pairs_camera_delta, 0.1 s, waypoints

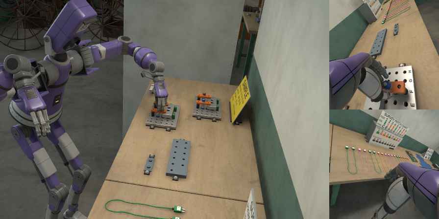R -446 53 1158, -7 87 48, 64 41 -65, 96, tips 15 -12 123, 21 106 124, 4 106 125, -13 107 122. L -34 -17 1823, -7 87 48, -37 -47 80, 29, tips 15 -25 125, 24 -69 126, 6 -69 126, -10 -40 66. Base. Camera 954, 7 -87 -48

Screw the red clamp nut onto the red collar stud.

R: position x=+1 y=+0 z=+0 thumb thumb_x=+0 thumb_y=+0 thumb_z=+0 | L: position x=+0 y=+0 z=+0 rotation rx=+1.3 ry=-16.6 rz=-9.2 grip=-1 thumb thumb_x=+0 thumb_y=+0 thumb_z=+0 index index_x=+1 index_y=+0 index_z=-1 middle middle_x=+0 middle_y=+0 middle_z=+0 ring ring_x=+0 ring_y=+0 ring_z=+0 | base forward=+0 left=+0 turn_left=+0.0
